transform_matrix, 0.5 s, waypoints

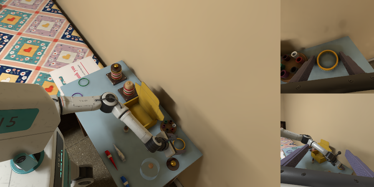R 394 -165 1126, 36 93 -7, 93 -36 0, 128. L 719 115 779, 72 17 -68, 23 -97 0, 86. Base. Camera 346 -260 1871, 16 56 -81, 98 -18 7
right matrix: 0.025 0.932 0.361 0.394 0.065 -0.362 0.930 -0.165 0.998 0.000 -0.070 1.126; gripper: 0.128
left matrix: 0.658 0.230 0.717 0.719 0.154 -0.973 0.171 0.115 0.737 -0.002 -0.675 0.779; gripper: 0.086
base: 0.000 0.000 0.000

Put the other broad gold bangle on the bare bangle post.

left matrix: 0.658 0.230 0.717 0.718 0.154 -0.973 0.170 0.115 0.737 -0.002 -0.676 0.778; gripper: 0.072
